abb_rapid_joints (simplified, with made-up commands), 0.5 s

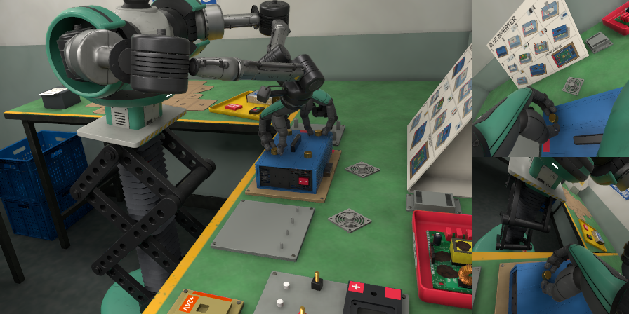R joints 101 32 -105 92 130 -75 -94, 405 -42 92, 1 0 -100, -81 59 -1, 22, tips 15 28 124, 24 65 125, 6 64 125, -10 41 66, -21 39 59. L joints 97 39 -103 118 47 -87 103, 484 97 90, 0 2 -100, -94 -33 -1, 22, tips 15 -28 125, 24 -64 126, 7 -65 125, -10 -40 66, -21 -40 59. Torso joints 241. Base. Camera 681 -938 492, -36 84 -41, 93 36 -8
T_ROB_R: MoveAbsJ [100.5,31.8,-105.4,92.2,130.0,-75.4,-93.8], v10, fine, tool0;
T_ROB_R: g_MoveTo 22.0;
T_ROB_R: Set_thumb [15.5,27.6,123.9];
T_ROB_R: Set_index [24.1,65.1,125.1];
T_ROB_R: Set_middle [6.5,64.0,125.4];
T_ROB_R: Set_ring [-10.0,40.6,66.2];
T_ROB_R: Set_little [-21.4,39.3,59.4];
T_ROB_L: MoveAbsJ [96.9,39.3,-102.5,118.0,46.5,-87.0,103.2], v10, fine, tool0;
T_ROB_L: g_MoveTo 21.7;
T_ROB_L: Set_thumb [15.1,-27.6,124.7];
T_ROB_L: Set_index [23.7,-63.9,125.6];
T_ROB_L: Set_middle [6.6,-64.8,125.3];
T_ROB_L: Set_ring [-9.7,-39.9,65.8];
T_ROB_L: Set_little [-21.1,-39.5,59.3];
Set_torso [241.3];
Set_base [0.0,0.0,0.0];

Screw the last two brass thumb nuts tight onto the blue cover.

T_ROB_R: MoveAbsJ [103.2,40.6,-108.8,102.7,127.1,-57.5,-71.1], v100, fine, tool0;
T_ROB_R: g_MoveTo 11.5;
T_ROB_R: Set_thumb [14.6,33.1,124.4];
T_ROB_R: Set_index [24.1,56.6,125.4];
T_ROB_R: Set_middle [6.5,61.1,125.5];
T_ROB_R: Set_ring [-10.0,40.6,66.3];
T_ROB_R: Set_little [-20.8,38.5,58.7];
T_ROB_L: MoveAbsJ [98.9,48.4,-104.9,121.3,46.3,-66.9,77.6], v80, fine, tool0;
T_ROB_L: g_MoveTo 0.0;
T_ROB_L: Set_thumb [15.7,-37.0,123.3];
T_ROB_L: Set_index [23.7,-56.0,125.6];
T_ROB_L: Set_middle [6.4,-58.3,125.3];
T_ROB_L: Set_ring [-9.8,-39.8,65.8];
T_ROB_L: Set_little [-20.9,-39.6,59.5];
Set_base [-0.1,0.0,0.0];
